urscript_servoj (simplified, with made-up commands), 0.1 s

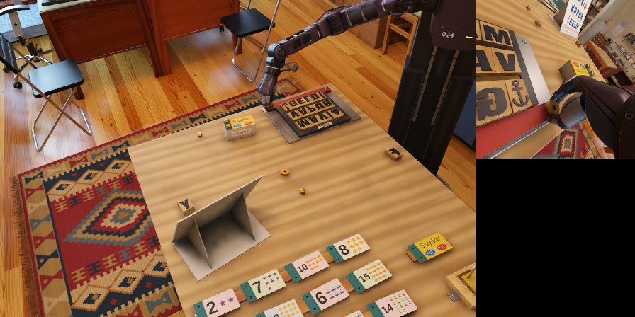R joints -32 51 40 73 81 -51 -39, 283 -591 32, -1 0 -100, 99 -16 -1, 18, tips 8 24 104, 18 55 105, 8 55 105, -8 34 50, -18 33 45. Torso joints 773. Base. Camera 1515 -167 1005, -65 -31 -70, -37 93 -7
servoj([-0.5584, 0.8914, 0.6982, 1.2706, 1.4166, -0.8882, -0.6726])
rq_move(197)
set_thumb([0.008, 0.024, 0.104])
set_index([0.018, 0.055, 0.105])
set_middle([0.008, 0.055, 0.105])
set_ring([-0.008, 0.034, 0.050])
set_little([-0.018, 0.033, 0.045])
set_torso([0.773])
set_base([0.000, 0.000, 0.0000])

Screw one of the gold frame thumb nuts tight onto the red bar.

servoj([-0.5929, 0.8665, 0.7051, 1.3528, 1.2852, -0.8302, -0.4332])
rq_move(246)
set_thumb([0.019, 0.060, 0.085])
set_index([0.017, 0.035, 0.097])
set_middle([0.004, 0.036, 0.095])
set_ring([-0.008, 0.034, 0.049])
set_little([-0.017, 0.033, 0.044])
set_base([0.000, 0.000, -0.0001])
